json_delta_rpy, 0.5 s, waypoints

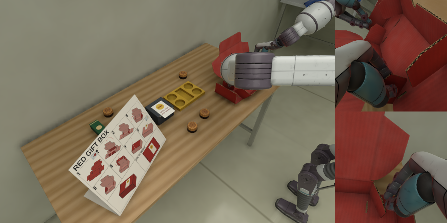R 686 -161 869, 7 20 -98, 93 -37 0, 0, tips 21 50 153, 30 64 154, 6 63 154. L 698 106 822, 39 0 -92, -2 100 -1, 0, tips 24 -53 150, 28 -71 154, 7 -67 151. Base. Camera 188 1099 1697, 52 -46 -72, -69 -72 -4

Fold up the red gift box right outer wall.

{"right": {"position": {"x": -10.2, "y": 24.7, "z": -28.0}, "rotation": {"roll": 0.0, "pitch": -0.1, "yaw": 0.0}, "thumb": {"thumb_x": 0.8, "thumb_y": 5.7, "thumb_z": -1.0}, "index": {"index_x": -1.0, "index_y": -5.4, "index_z": -0.9}, "middle": {"middle_x": 0.0, "middle_y": -3.0, "middle_z": 0.0}}, "left": {"position": {"x": -1.4, "y": 0.8, "z": -13.7}, "rotation": {"roll": 0.5, "pitch": 0.8, "yaw": -0.2}, "thumb": {"thumb_x": 1.5, "thumb_y": -23.3, "thumb_z": -10.7}, "index": {"index_x": 1.1, "index_y": 21.1, "index_z": -9.0}, "middle": {"middle_x": 0.2, "middle_y": 4.5, "middle_z": -1.9}}, "base": {"forward": 0.0, "left": -0.1, "turn_left": -0.1}}
